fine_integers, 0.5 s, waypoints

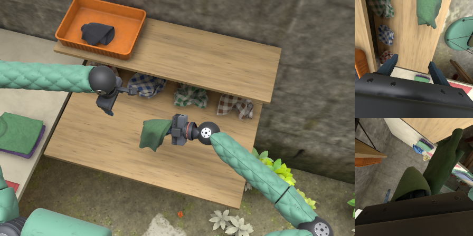R 632 -49 297, -4 98 -21, -71 -17 -69, 5. L 622 94 433, 20 0 -98, -98 8 -20, 80. Base. Camera -19 -317 1705, 45 12 -89, 28 -96 1
63163,-4898,29672,-16907,6682,5999,534,62196,9437,43330,-20216,21975,-2012,8038,0,0,0

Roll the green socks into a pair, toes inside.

62999,-4933,29675,-15357,11410,10658,0,62276,9403,43298,-20231,22073,-1956,8038,2,-3,2
